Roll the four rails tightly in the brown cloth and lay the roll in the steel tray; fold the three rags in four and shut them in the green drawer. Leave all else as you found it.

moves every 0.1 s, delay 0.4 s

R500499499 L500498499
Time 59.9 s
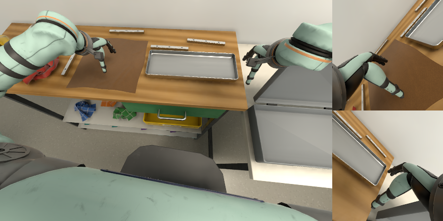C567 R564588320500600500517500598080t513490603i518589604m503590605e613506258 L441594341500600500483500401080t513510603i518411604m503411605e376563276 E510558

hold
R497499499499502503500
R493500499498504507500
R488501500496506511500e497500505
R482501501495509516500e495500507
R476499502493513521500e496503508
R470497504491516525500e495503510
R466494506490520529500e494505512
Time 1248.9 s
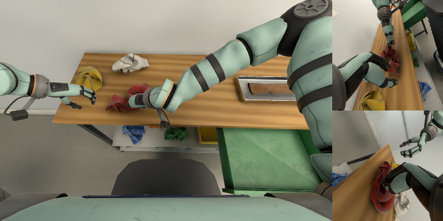C561 R474608311492591540401489505000t512538601i518542603m504546604e563534307 L427597306503600502412504453034t513484605i518437606m503437606e367524241 E500555

Rm500493497
hold
hold
Ri501490496 L503503498505506501500t500499500i500501500m500501500
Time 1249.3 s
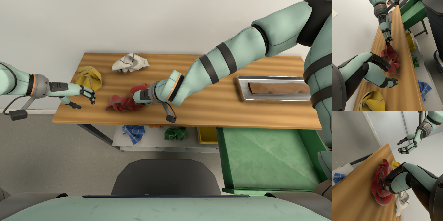C562 R478606312494593535401491508000t510538601i516542604m504546605e566528306 L427597306503600502412504453034t513484605i518437606m503437606e367524241 E500555

L505507497510511503500t500498500m500502500
Rt505514494 L505508497512513503500
L504508497512514503500i500502500m500501500
Rm501493497 L504508497512514503500m500501500
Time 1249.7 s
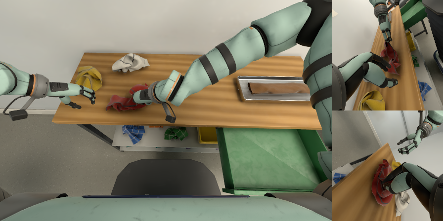C562 R478606312494593535401491508000t510538601i516542604m503545605e566528306 L427597306503600503411504454034t513484605i518437606m503437606e367524241 E500555

L505508497512513503500t500498500i500502500
L505508497511513503500m500502500
L504509497511513503500i500502500m500501500
L504509497512513503500m500502500
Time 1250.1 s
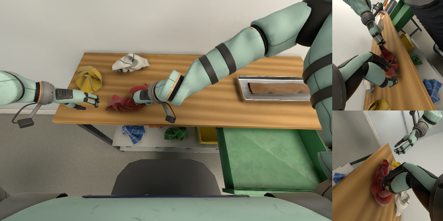C562 R478606312494593535401491508000t511539602i519540603m503545605e566528306 L429602305501597522403507477030t513482605i518440606m503439605e367525242 E500555

L504509498511513503500t500499500
L504508500510511504500
L505508502510509504500
L505508503509508505500
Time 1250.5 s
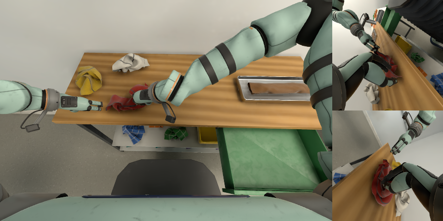C562 R478606312494593535401491508000t511539602i519540603m503545605e566528306 L431606305503593537400505495027t513481605i518441606m503440605e367527243 E500555

L504508504509507505500t500499500m500501500
L504508504509507505500e501504511
L504507503509507504500
L504503501506505503500
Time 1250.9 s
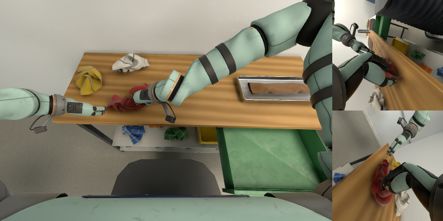C562 R478606312494593535401491508000t511539602i519540603m503545605e566528306 L432610306505586550401499511026t513480605i518442606m503442605e366529245 E500555

hold
L501499499500500500500
hold
hold
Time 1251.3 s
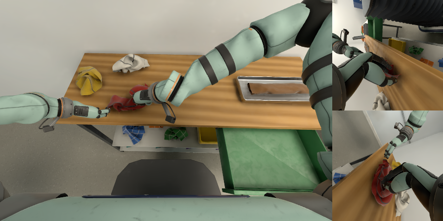C561 R478606312494593535401491508000t511539602i519540603m503545605e566529306 L434615309506579561403491521025t513480605i518442606m503442605e367532249 E500555

hold
hold
L502498499
L502498500
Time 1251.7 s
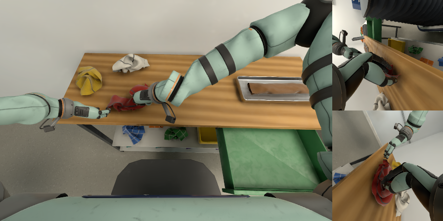C561 R478606312494593535401491508000t511539602i519540603m503545605e566529306 L434615309506579561403490522025t513479605i518442606m503442605e367532250 E500555

hold
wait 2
L502503502
L502508506
L502509508
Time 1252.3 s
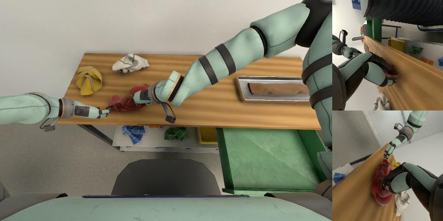C561 R478606312494593535401491508000t511539602i519540603m503545605e566529306 L434615309506579561403490522025t513479605i518442606m503442605e367532250 E500555

L502508508
L501508507
L501508506
L502504503
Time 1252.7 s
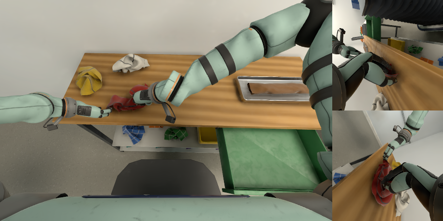C561 R478606312494593535401491508000t511539602i519540603m503545605e566529306 L434617311506579561403490522025t513479605i518442606m503442605e367534252 E500555

hold
L501499499
Lt500496500i500504500m500503500
Lt500494500i500506500m500505500
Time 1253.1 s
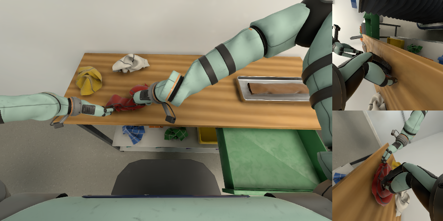C561 R478606312494593535401491508000t511539602i519540603m503545605e566529306 L434622314506579561403490522024t513479605i518442606m503442605e368538256 E500555

Lt500496500i500504500m500503500
Lt500493498i500506498m500503499
Lt501487496i500509497m500505498
Lt500491497i500506498m500504499
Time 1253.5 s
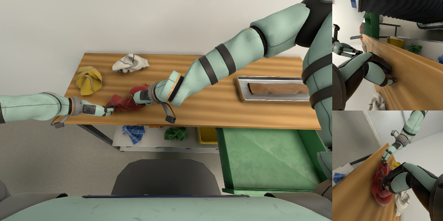C561 R478606312494593535401491508000t511539602i519540603m503545605e566529306 L434622315506579561403490522021t513478605i518444606m503444605e368538256 E500555

hold
Lt500498499i500501500
Lt500496499i500503499m500501499
Lt499506503i500497502m500500501
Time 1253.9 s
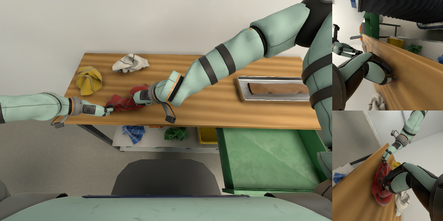C561 R478606312494593535401491508000t511539602i519540603m503545605e566529306 L434622315506579561403490522004t514468603i518452604m503449604e368538256 E500555

Lt499504503i500499502m500503501
Lt499502502i500500501
Lt500497500i500504500m500504500
Lt500496500i500505500m500505500
Lt500496500m500505500
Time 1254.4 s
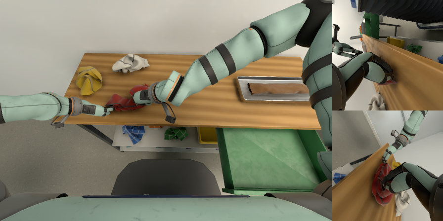C561 R478606312494593535401491508000t511539602i519540603m503545605e566529306 L434622315506579561403490522004t513468604i518452605m503451605e368538256 E500555

Li500505499m500505500
Lt500496500i500506499m500505500
Lt500495500m500505500
R503496500 L501494499499499500500t500494500
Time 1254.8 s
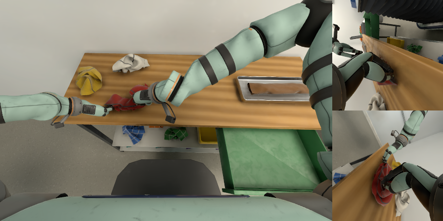C561 R478606312494593535401491508000t511539602i519540603m503545605e566529306 L434622315506579561403490522000t512465604i518456606m503456605e368538256 E500555

R506492500 L501486500497498499500t501491497i499505498m500503498
R508490501 L502481500496498498500t502481493i498512495m501507496
R509489501 L502480500495498498500t503473488i497517492m501509494
R509489501 L501481500495498499500t503475489m501509495
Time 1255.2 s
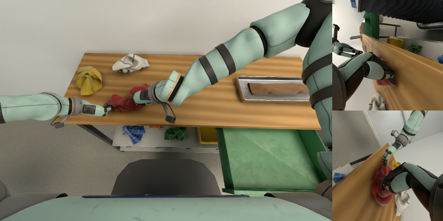C561 R478606312494593535401491507000t511539602i519540603m503545605e566529306 L434622315505579561403490521000t512465606i518458605m503460606e368538256 E500555

R509489502 L502481500496498499500
R511487502 L505479502496498498500
R514483503501500501500 L510476504496498497500
R516482503501499502500 L513474504496498496500
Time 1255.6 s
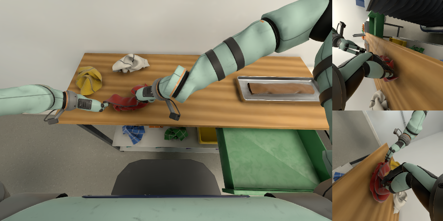C561 R481602313494593535401491507000t511539602i519540603m503545605e569525305 L434614315505583555402494519000t512461605i519459605m504461605e368535254 E500555

R517481503501499502500 L514473505497499496500
R517480503 L515474505497499497500t501502500i499499500m499497500
R517481504501500501500 L514474505497499497500t500503500i500498501m498496501
R517481504501499502500 L513474505497499496500t499503499
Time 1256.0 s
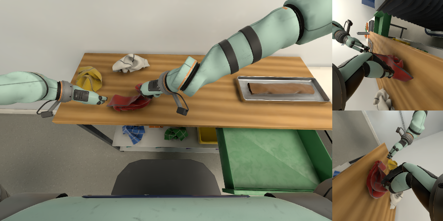C561 R487595315492593536401489507000t511539602i519540603m503545605e576518301 L438604316507587549401499516000t512461605i519459605m505462605e368531253 E500555

R517481504501499502500 L514474505497499496500t499500499i500501500
R517481503501500502500 L514474505497499496500t499499499i500502499m499499500
R517481503501500501500 L514474504496499496500t500497499i500503499e505493509
R518481504501499501500 L516475504497499496500t500498499
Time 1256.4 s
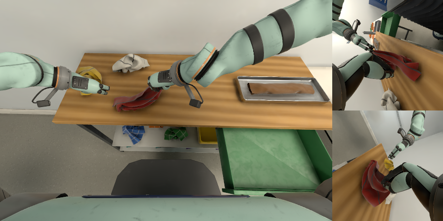C561 R493588316490592537401487506000t511539602i519540603m503545605e582513297 L443594318510588546401504514000t512463605i519456606m504459605e369529254 E500555

R520482504501499502500 L519478504499499497500i499500500
R522483503502500502500 L520481504500499497500m501500500
R522483503502500502500 L521481504501499497500m501501500
R522483504501499502500 L521481504501499497500t501496499i500502499
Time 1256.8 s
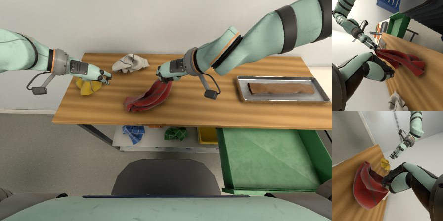C561 R500580318488591539401485505000t511539602i519540603m503545605e589506290 L449583321515590541401511512000t511464604i519459605m502458605e370527257 E500555

R522483504501499502500 L521481504500499497500m500501499
R522483504501500502500 L520481504500499497500t501497499m500501499
R522483504501500502500 L520481504501499497500t500498499i500499500
R521483504 L521481504500499496500
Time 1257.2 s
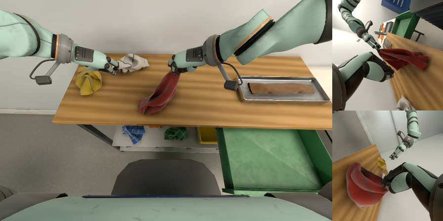C561 R509573320484590541402481503000t511539602i519540603m503545605e596500281 L457575323518589541402515511000t511464604i518458606m503458606e372525262 E500555

R521483504501500501500e500486482 L520481504500499496500i500499500
R521483504501499502500e510497484 L520481504501499497500t501497499
R522483504501499502500e517505485 L521481503501499497500t501496499
R523483504501500502500e520510486 L521481504500499497500
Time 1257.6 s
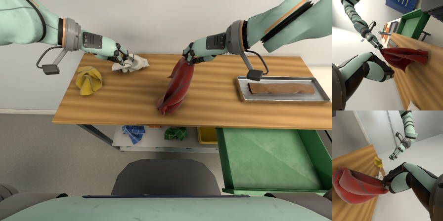C561 R520565323480589542403477502000t511539602i519540603m503545605e598489268 L467566325522588541403520509000t511465604i518459605m503459605e377523269 E500555

R522483504501500502500e520511486 L520481504500499497500t500497499
R516487502e513508491 L515486502500499497500i501499500
R507494500501500500500
L500498499
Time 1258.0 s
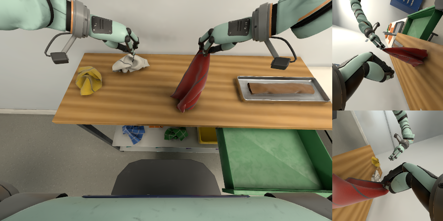C561 R528559325477587543403474500000t511539602i519540603m503545605e602489262 L475559327525587542403524507000t511465604i518459605m503459605e380520273 E500555

hold
hold
hold
hold
